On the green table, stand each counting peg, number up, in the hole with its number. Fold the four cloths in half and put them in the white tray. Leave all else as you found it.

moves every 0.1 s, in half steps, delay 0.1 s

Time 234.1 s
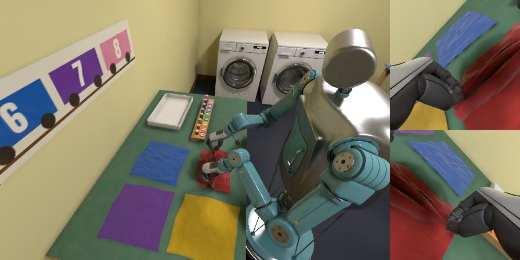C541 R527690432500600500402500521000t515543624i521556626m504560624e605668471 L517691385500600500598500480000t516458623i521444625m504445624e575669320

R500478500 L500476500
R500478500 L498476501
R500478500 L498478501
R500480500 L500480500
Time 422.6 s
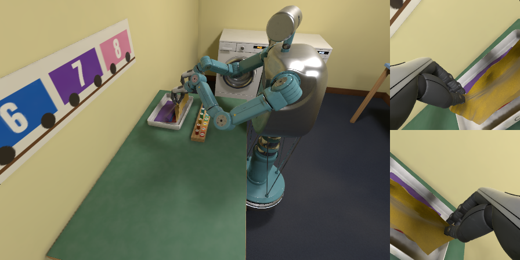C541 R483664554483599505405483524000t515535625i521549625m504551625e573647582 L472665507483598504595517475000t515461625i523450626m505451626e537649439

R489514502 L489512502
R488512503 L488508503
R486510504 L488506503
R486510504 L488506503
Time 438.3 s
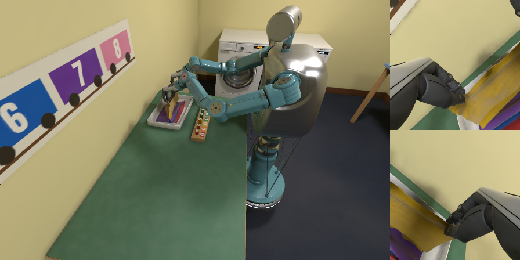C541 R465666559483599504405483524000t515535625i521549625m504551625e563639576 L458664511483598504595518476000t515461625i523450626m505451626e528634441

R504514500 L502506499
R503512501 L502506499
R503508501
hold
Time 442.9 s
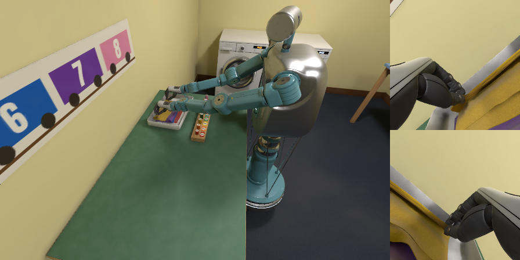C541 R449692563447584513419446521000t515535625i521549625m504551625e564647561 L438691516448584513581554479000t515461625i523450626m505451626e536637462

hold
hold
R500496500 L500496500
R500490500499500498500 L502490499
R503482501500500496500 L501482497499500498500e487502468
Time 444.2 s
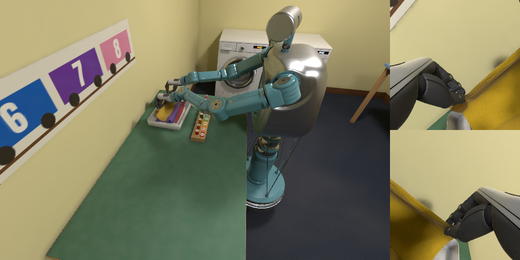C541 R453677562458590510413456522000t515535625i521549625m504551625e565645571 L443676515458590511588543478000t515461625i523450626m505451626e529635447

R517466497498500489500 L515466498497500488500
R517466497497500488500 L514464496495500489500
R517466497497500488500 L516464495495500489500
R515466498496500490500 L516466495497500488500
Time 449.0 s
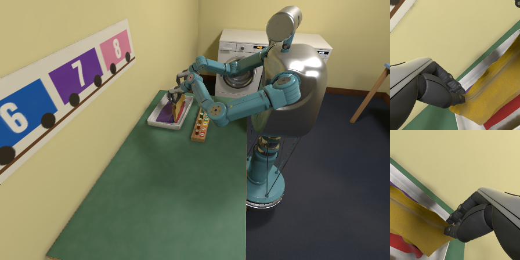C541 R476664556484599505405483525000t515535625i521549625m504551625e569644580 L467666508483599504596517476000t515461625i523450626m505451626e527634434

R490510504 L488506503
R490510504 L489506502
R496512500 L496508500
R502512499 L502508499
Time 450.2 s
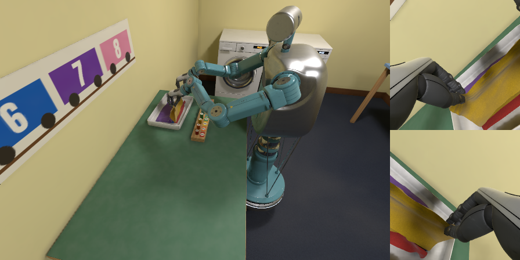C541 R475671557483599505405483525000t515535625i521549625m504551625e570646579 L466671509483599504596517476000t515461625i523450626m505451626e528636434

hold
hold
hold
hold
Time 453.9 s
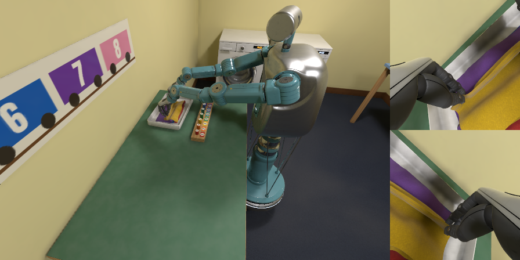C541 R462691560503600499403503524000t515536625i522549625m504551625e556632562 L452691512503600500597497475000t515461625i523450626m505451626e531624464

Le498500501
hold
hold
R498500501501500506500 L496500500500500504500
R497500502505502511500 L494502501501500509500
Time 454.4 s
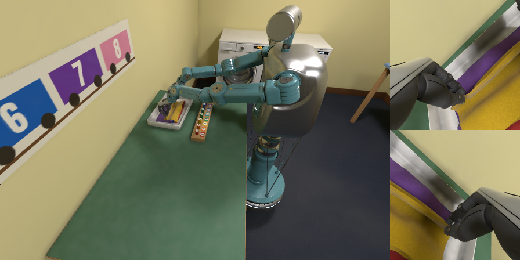C541 R461691560502600499403503524000t515536625i522549625m504551625e556633563 L452691512502600500597498475000t515461625i523450626m505451626e531624464

R497504502504502514500 L494504501502500515500
R494504501503500517500 L493504500504500518500
R494506501504500518500 L493504500506500517500
R492504502506500517500 L492504502505500516500
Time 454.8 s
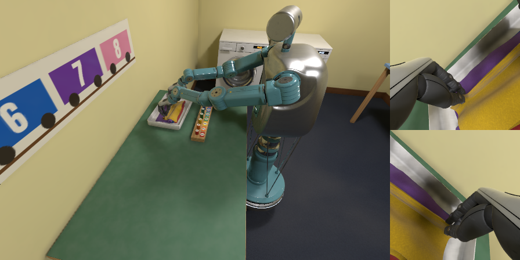C541 R460691560491600502404491525000t515536625i522549625m504551625e560639566 L450691513491600502596509475000t515461625i523450626m505451626e529629456

R495502503504500514500 L495504503504500514500
R496502500502500511500t501515495 L497504502502500511500i497511496
R496500500501500509500t501512496i499495498m501498499 L496500500504500510500t501487496i497507497m500502498
R496500500502500508500t500506499i499501500m501502500 L496498500504500510500t501493498i498502499m499499499
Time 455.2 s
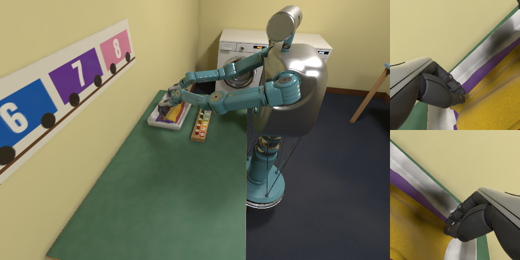C541 R458692561482598504405481524000t515536625i522549625m504551625e562641567 L449692513483598504595518476000t515461625i523450626m505451626e530631454

R496498500504500510500t500498499i500511500m500509500 L496498500502500508500t501503499i499490501m499491500
R494498501504500510500t500502500i500507500m500504500 L494498501501500509500t501497499i500494501m500497500
R493498504501500509500t500495500i500511500m500508500 L494498501502500511500t502503499i500491499m500493500
R494498501501500509500t500498500i500504500m500503500 L494498501504500510500t501501500i500498499m500499500
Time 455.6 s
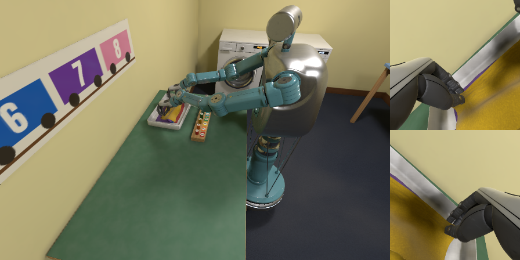C541 R457691561475597507407474524006t515537624i521557625m504557625e563643567 L447691514475597506594526476001t515461625i521445626m504445625e530633452

R494498501504500510500t500492500i500507500m500507500 L492498502504500510500t500507500i500494500m500493500
R492498502505500511500t500497500i500501500m500502500 L492498502502500511500t500503500i500498500m500498500
R490498504503500512500t500493500i500506500m500506500 L490498504502500511500t500508500i500493500m500493500
R490496504503500512500t500494500i500506500m500506500 L490496504503500512500t500510500i500491500m500491500
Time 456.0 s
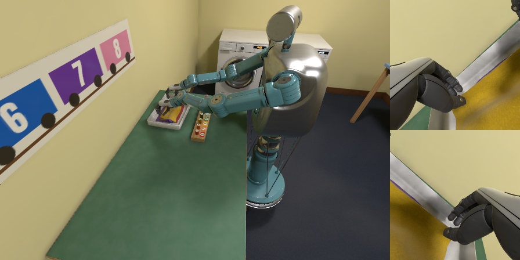C541 R455691561468595508408467523017t515531624i521563625m504563625e564644567 L445691514469595508592532477011t515466624i521440625m504440625e530634452

R492496502503500512500 L492498502503500512500e499502498
R492498502503500512500 L491498501503500512500
R490500504503500512500 L489498502504500514500
R489500502504500514500 L490498504504500514500
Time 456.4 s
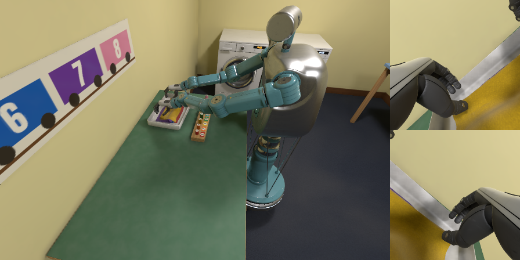C541 R453690562460591510412459523028t515525624i521569625m504569625e565646566 L443690515460591510588541477028t515475624i521432625m504432625e530634452

R489498502504500514500 L490498504503500512500
R491496501503500512500 L489498502505500511500
R491494501502500508500 L491496501504500510500
R492494502501500506500 L494492501501500506500
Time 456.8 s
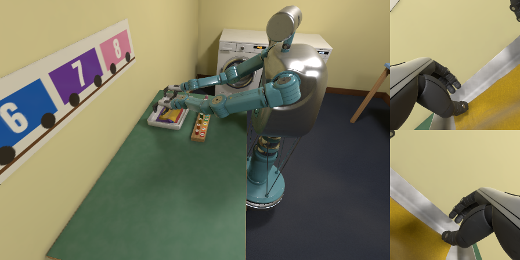C541 R450689563451586512417449521029t515525624i521569625m504569625e565647564 L440689515451586513584550479029t515475624i521431626m504431625e532636455

R492488502 L495488503500500504500
R494482501501500502500 L492482502
R496474500 L494476501
R498470501e499492517 L497470499
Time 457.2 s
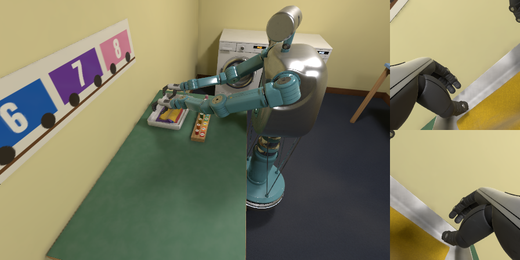C541 R449687563449585513418447521029t515525624i521569625m504569625e564646564 L439687516449585513582553479029t515475624i521431626m504431625e532635455

R500466500 L502466499
R502466499 L502464499
R504470500 L504468500
R507476500 L505476497
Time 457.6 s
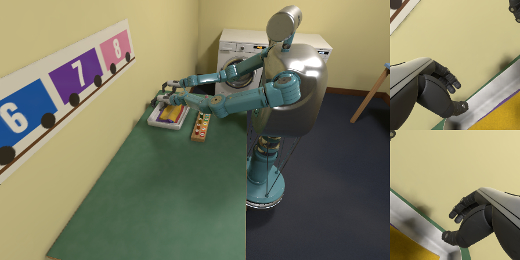C541 R449680563449585513418447521029t515525624i521569625m504569625e565645568 L439680516449585513582553479029t515475624i521431626m504431625e529633450

R504486500 L503488498
hold
hold
hold
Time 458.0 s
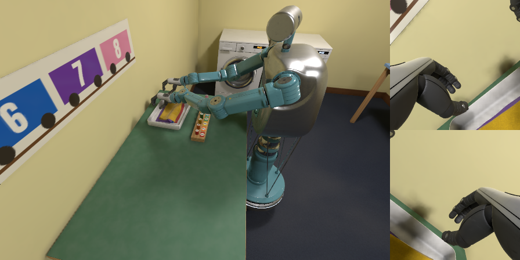C541 R450676563449585513418447521029t515525624i521569625m504569625e565645569 L439677515449585513582553479029t515475624i521431626m504431625e528633448

R503496501 L503494498
R506490499t500497500i500502500m500502500 L505486497t500502500i500498500m500497500
R512480500t500492500i500508500m500508500 L509476492t500508500i500492500m500492500
R516470500t500486500i500513500m500513500 L511464487t500513500i500487500m500487500
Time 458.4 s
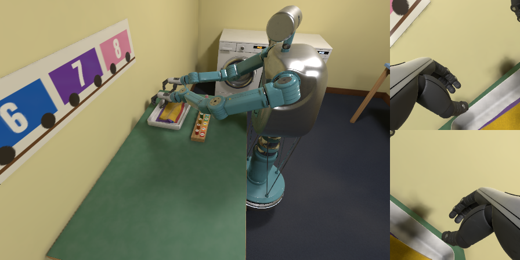C541 R451674563449585513418447521034t515522624i521571625m504572625e566646571 L441674515449585513582553479034t515478624i521429626m504428625e528632445

R521460499t500483500i500517500m500517500 L516454483t500517500i500484500m500484500e486482457
R522456498t500482500i500517500m500517500 L517450482t500518500i500483500m500483500e486478457
R523454500t500482500i500518500m500518500 L519448481t500518500i500483500m500482500e488480458
R523456500t500482499i500516499m500518500 L519450481t501516499i500485500m500482500e490482461
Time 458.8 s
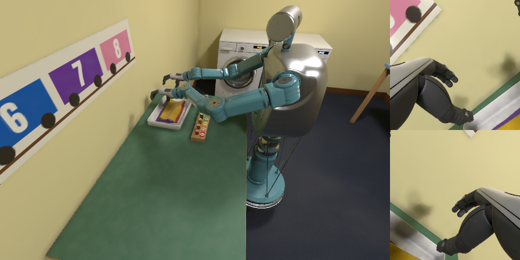C541 R455666563449585513418447521071t515504625i521590626m504590625e568647575 L444665511449585513582553479071t515496625i521410626m504410625e525629438

R524456502t500487498i500512499m500514500 L520450479t500514498i500490499m500486500e492482460
R526458500i500507499 L522454475i500493498e496482458
R530460503 L525460468t500504499
R534464502 L528466462501500497500i500497499
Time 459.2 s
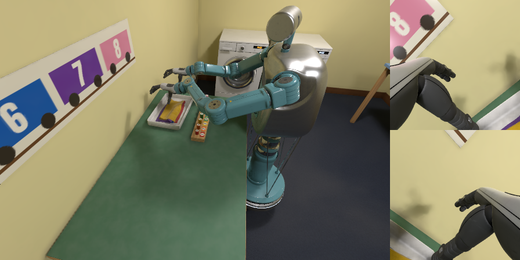C541 R461657563449585513418447521096t515489623i522606624m504606626e571646580 L448654506449585513582553479096t515512623i521396625m504394626e524626429

R538470505e516498530 L531476458
R542474507499500498500 L531480455
R546478510 L530484453499498498500
R546480510501500497500 L532486452
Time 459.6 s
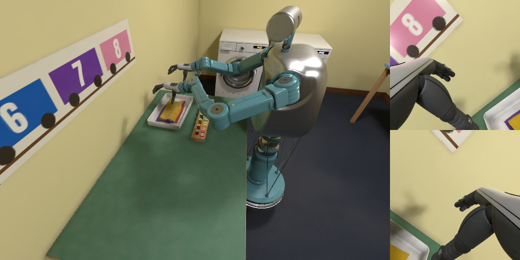C541 R469650564449585513418448521096t515488623i521604625m504607626e574646586 L455649497450585513583552479096t515512623i521394624m504394626e525624417

R546484510501498497500 L533488454499500498500
R547484511 L530486453498500497500e514486449
R548486510499500498500 L530486453e515482451
R548486510498500497500 L533486454501500497500
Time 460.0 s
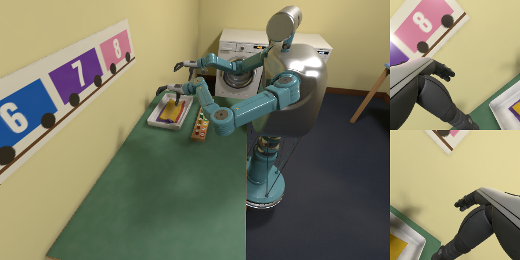C541 R480647566450586512417448520096t515488623i521604625m504607626e580647591 L462646487451586512584551479096t515512623i521394624m504394626e528622406

R546486510 L532488452501500497500
R547484511501500497500 L532486452
R547486511501500497500 L530486453499498498500
R548486510 L533486454498498497500
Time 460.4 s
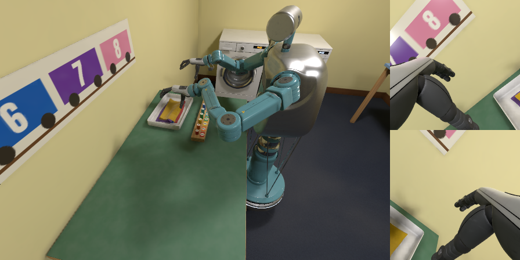C541 R491643569452587512416450520096t515488623i521604625m504607626e588647598 L470642475452587512584550480096t515512623i521394624m504394626e533619393

R547484509499500498500 L533486454
R547486511500500496500 L532486452
R547486511 L532488452499500498500
R546486510e527486528 L531488455
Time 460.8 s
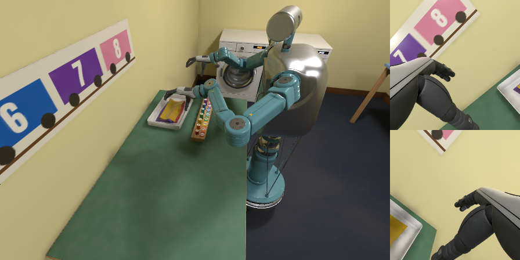C541 R501640571453587512415451520096t515488623i521604625m504607626e592646602 L476640466453587511585548480096t515512623i521394624m504394626e538617386

R543486509499500498500e525486525 L527486460501500497500
R536488509 L523488465
R525492506499500498500 L517492473499500498500
R515496502 L511496484
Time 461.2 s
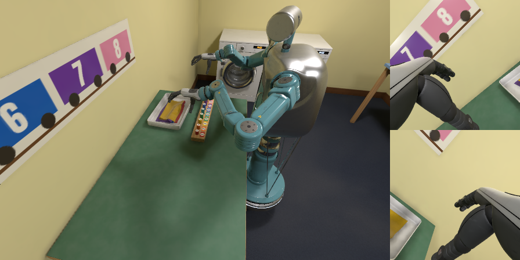C541 R509638573453588511415452521096t515488623i521604625m504607626e598644607 L482637458454588511586547480096t515512623i521394624m504394626e545613377

R505498501
R501500502
hold
L499500498
hold
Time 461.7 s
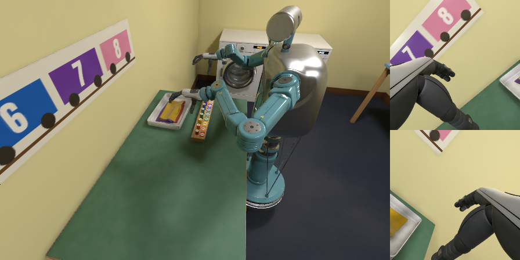C541 R511637573454588511414453521096t515488623i521604625m504607626e599643607 L483637456454588511586547479096t515512623i521394624m504394626e547613375

L500500500
hold
hold
hold
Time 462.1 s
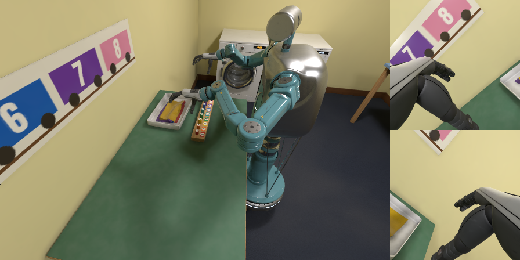C541 R511637573454588511414453521096t515488623i521604625m504607626e599643607 L483637456454588511586547479096t515512623i521394624m504394626e547612375

hold
hold
hold
hold
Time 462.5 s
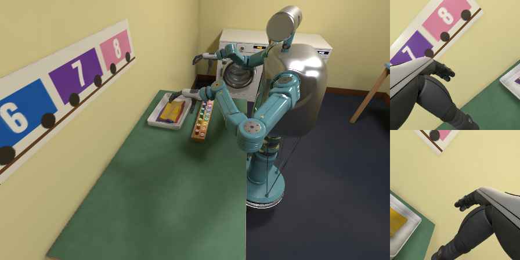C541 R511637573454588511414453521096t515488623i521604625m504607626e599643607 L483637456454588511586547479096t515512623i521394624m504394626e547612375

hold
hold
hold
hold
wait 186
done
